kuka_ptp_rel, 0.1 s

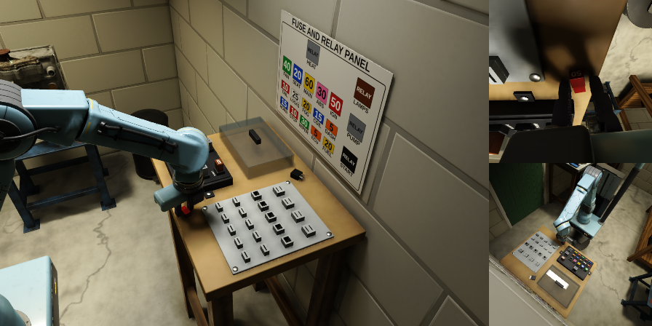R joints -2 26 2 100 -8 67 54, 548 64 867, -5 17 -98, -97 -26 0, 22. Torso joints 353. Base. Camera 425 -567 1509, 31 71 -63, 92 -40 0

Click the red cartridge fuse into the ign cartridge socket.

PTP_REL {A1 4.73, A2 1.51, A3 3.22, A4 -0.65, A5 3.64, A6 3.10, A7 -5.17}
GRIP(23.8)
